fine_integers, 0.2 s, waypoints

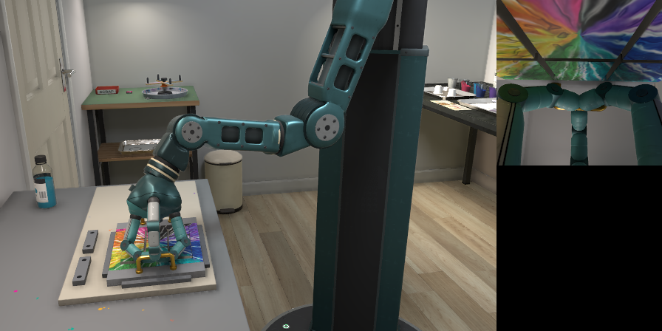R 469 -291 747, 65 31 -69, -9 94 34, 3, tips 0 -8 132, 7 4 132, -12 7 135. Base. Camera 1083 67 1150, -90 -29 -32, -30 95 -1
46897,-29117,74672,554,23774,4605,265,0,-762,13208,678,391,13210,-1163,671,13450,0,0,0

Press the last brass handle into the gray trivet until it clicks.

46753,-29057,73560,610,23940,4692,256,0,362,12296,-982,-557,11549,1229,-703,11350,-46,1,-2
